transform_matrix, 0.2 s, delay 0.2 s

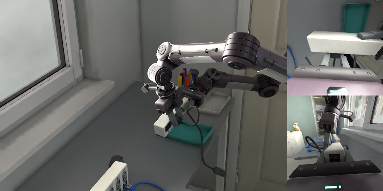R 552 104 950, 31 95 0, 95 -31 6, 46. L 537 178 934, -26 -17 -95, -36 -90 26, 29. Camera 287 1431 1690, 26 -85 -45, -96 -27 -4
right matrix: -0.060 0.948 0.312 0.552 0.020 -0.311 0.950 0.104 0.998 0.063 0.000 0.950; gripper: 0.046
left matrix: 0.896 -0.358 -0.265 0.537 -0.409 -0.896 -0.173 0.178 -0.175 0.264 -0.949 0.934; gripper: 0.029

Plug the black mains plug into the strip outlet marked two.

right matrix: -0.062 0.953 0.298 0.551 0.018 -0.297 0.955 0.105 0.998 0.064 0.001 0.950; gripper: 0.036
left matrix: 0.905 -0.332 -0.267 0.538 -0.385 -0.905 -0.181 0.176 -0.182 0.267 -0.946 0.935; gripper: 0.000
